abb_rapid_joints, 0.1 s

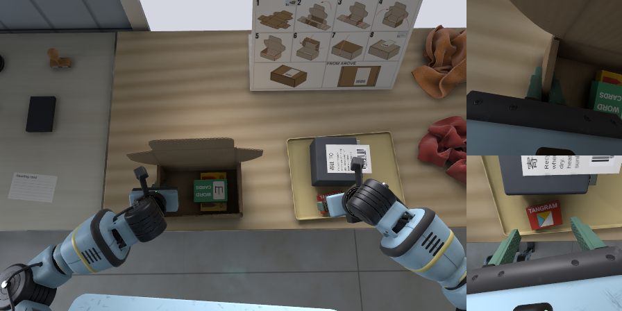R joints 112 59 -79 108 81 -87 37, 527 -310 79, 15 3 -99, 19 -98 0, 86. L joints 91 34 -67 109 37 -90 65, 586 149 34, 54 2 -84, 2 -100 -1, 9. Torso joints 343. Base. Camera 390 -44 1023, 27 0 -96, -1 -100 0
T_ROB_R: MoveAbsJ [111.6,59.2,-79.3,107.6,80.6,-86.8,37.0], vmax, fine, tool0;
T_ROB_R: g_MoveTo 85.6;
T_ROB_L: MoveAbsJ [90.6,33.6,-66.5,108.6,37.0,-89.9,65.0], vmax, fine, tool0;
T_ROB_L: g_MoveTo 9.1;
Set_torso [343.3];
Set_base [0.0,0.0,0.0];

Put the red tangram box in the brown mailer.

T_ROB_R: MoveAbsJ [110.9,58.7,-79.5,106.9,80.1,-86.3,36.9], vmax, fine, tool0;
T_ROB_L: MoveAbsJ [90.6,33.4,-66.6,108.4,36.9,-90.0,64.9], vmax, fine, tool0;
T_ROB_L: g_MoveTo 6.5;
Set_base [0.0,0.2,0.0];
